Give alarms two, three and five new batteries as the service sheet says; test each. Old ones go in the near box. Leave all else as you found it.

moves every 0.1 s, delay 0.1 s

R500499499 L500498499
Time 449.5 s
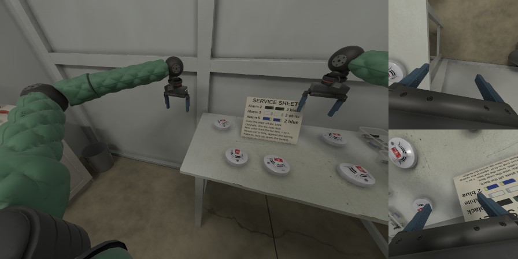C536 R636574381500600500407500537110e677535262 L476585414500600500407500537110e362547359 E521535

E490502
E465506
E432512
E403517
E388520
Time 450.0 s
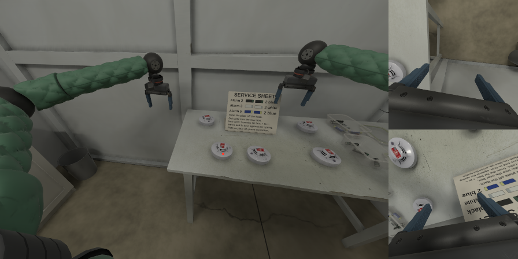C538 R608573403500600500402500520110e668535293 L444584407500600500402500520110e342546334 E511537

E390520
E412516
E446510
hold
hold
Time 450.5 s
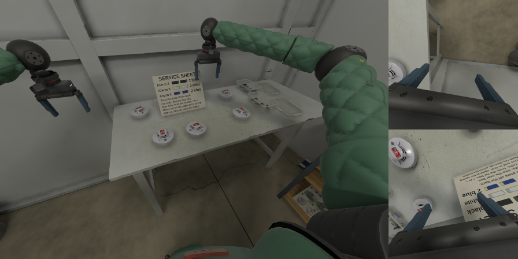C543 R514571434500600500404500473110e619533365 L367582363500600500404500473110e310544251 E484542

hold
hold
hold
hold
R501498499
R501496499 L501496499
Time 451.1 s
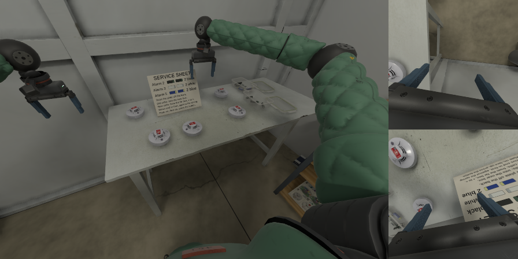C543 R511571435500600500404500471110e616533367 L364582360500600500404500471110e310544248 E483542

R501492499e495496503 L501492499e502495506
R501488499e495491503 L501488499e502490506
R501484499e495487503 L501484499e502486506
R501482499e494486503 L501481499e501484507
R501477499e494483504 L501477500e502482507
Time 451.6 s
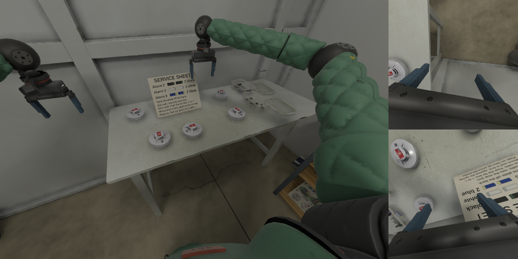C543 R511571435500600500404500471110e617532367 L365582360500600500404500471110e310544247 E483542

R501473499e494480504 L501473500e502480507
R501472499e494479503 L501472499e502478507
R501475499e494481503 L501474499e502479506
R501480499e494484504 L501479499e502483506
R501481499e494483504 L501480499e502483507
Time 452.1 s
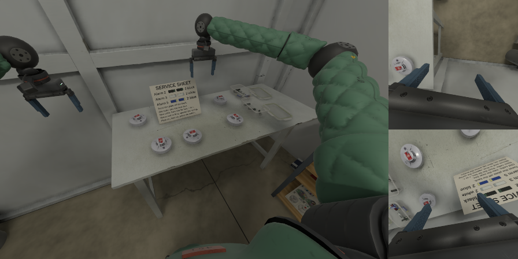C543 R511569434500600500404500471110e617532367 L365580360500600500404500471110e310543248 E483542

R501477499e494480503 L501477499e502480506
R501480499e494484503 L501480499e502482506
R501482499e494487504 L501481499e502485507
R501480499e494484504 L501480499e502483507
R501478499e494481504 L501478500e502480507
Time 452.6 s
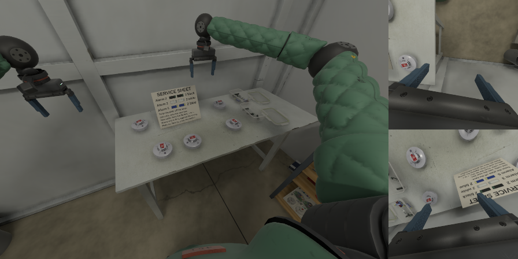C543 R511569434500600500404500471110e617532367 L365580360500600500404500471110e310543248 E483542

R501478499e494481504 L501477499e502480507
R501476499e493480504 L501475499e502479507
R501475499e493480504 L501475499e502479507
R501475499e493480504 L501475499e502479507
R501478499e493481504 L501478499e502480507
